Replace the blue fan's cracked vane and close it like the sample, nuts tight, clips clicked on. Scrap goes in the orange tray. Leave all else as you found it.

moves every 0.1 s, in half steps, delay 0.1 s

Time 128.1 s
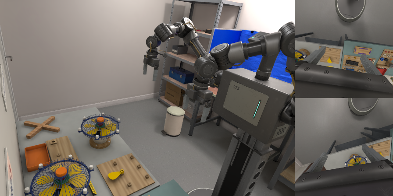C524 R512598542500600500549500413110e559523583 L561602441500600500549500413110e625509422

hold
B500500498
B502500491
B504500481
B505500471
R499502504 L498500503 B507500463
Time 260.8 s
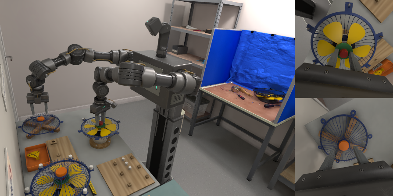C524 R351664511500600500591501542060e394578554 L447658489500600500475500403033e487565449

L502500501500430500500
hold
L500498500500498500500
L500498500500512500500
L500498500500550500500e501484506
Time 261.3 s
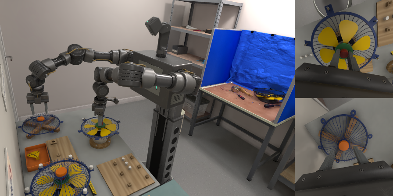C524 R351665511499600500591501542060e394578554 L447658489500600500503500400024e487567448

L500498500500592500500
L500498500500616500500
L501498498500620500500e502470514
L500498497500620500500
L500498497500620500500
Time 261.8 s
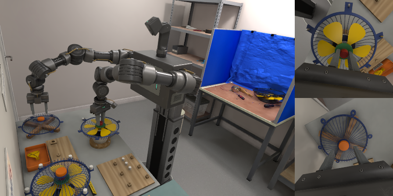C524 R351665512499600500591501542060e394578554 L448658489500600500422500438024e488560451

L500498497500620500500e501472516
L500498497500622500500
L500498497500622500500
L498498499500620500500e501474518
L498498499500620500500
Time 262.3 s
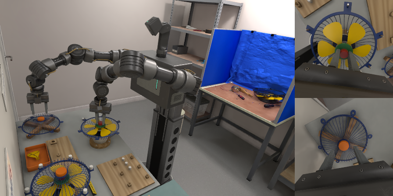C524 R351664512499600500591501542060e394578554 L448658489500600500407500538024e488554455

L498498499500622500500e501470526
L498498499500620500500e500478520
L498498499500620500500e501490508
L498498499499620502500e500502497
L498498499499620502500
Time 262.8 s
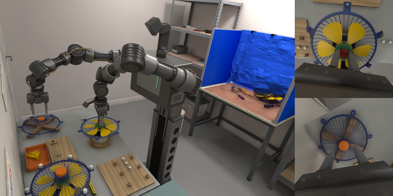C524 R351664511499600500591501542060e394578554 L448658489501600500488500599024e488551458

L498498499500620500500e500502497
L498498499500620500500
L498498499502620501500e501504496
L498498499502620501500
L498498499502620501500e501502496
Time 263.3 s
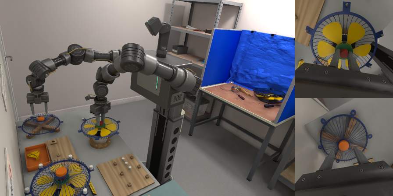C524 R351664511499600500591501542060e394578554 L448658489500600500580500559024e488550459

L498498499502622501500
L498498499500622500500e501504496
L498498499500614500500
L498498499500572500500
L500498500500528500500
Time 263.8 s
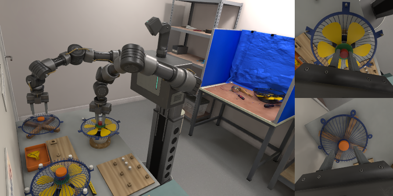C524 R351664511499600500591501542060e394578554 L448658489500600500596500473024e488550459

hold
L500498500500500500500
hold
L500498500500500500510
L500498500500498500508
L500498500500472500500
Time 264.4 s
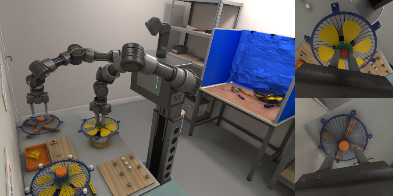C524 R351664511499600500591501542060e394578554 L447658489500600500595500470033e488550459

L500500500500426500500
L500502500500392500500
L500500500500382500500
L500500500500380500500
L502500501500380500500
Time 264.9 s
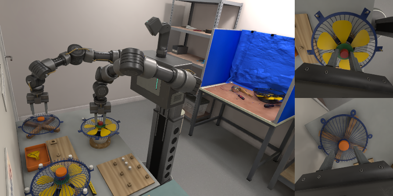C524 R351665511499600500591501542060e394578554 L447658489500600500586500550032e488555454

L502500501500378500500
L502500501500378500500
L500500500500378500500
L501500498498380499500e499520492
L501500498498380499500
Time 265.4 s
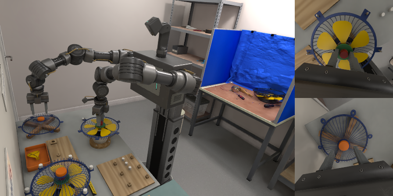C524 R351665511499600500591501542060e394578554 L447658489500600500497500600032e488562450

L500500500500380500500
L499500502500378500500e499520492
L500500500500380500500e499500502
L500500500500380500500
L502500501500380500500e499494504
